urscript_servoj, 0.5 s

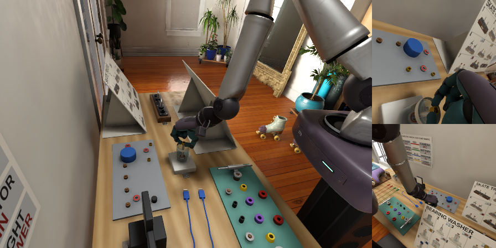R joints 45 54 24 124 26 -41 -36, 453 -180 94, 2 -10 -100, 87 -49 7, 4, tips 18 30 106, 19 54 108, 7 43 67, -10 42 60, -22 40 54. Torso joints 803. Base. Camera 497 379 562, -7 -83 -56, -100 3 8
servoj([0.7862, 0.9412, 0.4109, 2.1629, 0.4473, -0.7242, -0.6260])
rq_move(245)
set_thumb([0.018, 0.030, 0.106])
set_index([0.019, 0.054, 0.108])
set_middle([0.007, 0.043, 0.067])
set_ring([-0.010, 0.042, 0.060])
set_little([-0.022, 0.040, 0.054])
set_torso([0.803])
set_base([0.000, 0.000, 0.0000])

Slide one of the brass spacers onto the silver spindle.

rq_move(222)
set_thumb([0.017, 0.022, 0.107])
set_index([0.018, 0.065, 0.108])
set_middle([0.007, 0.043, 0.068])
set_ring([-0.010, 0.041, 0.061])
set_little([-0.021, 0.040, 0.055])
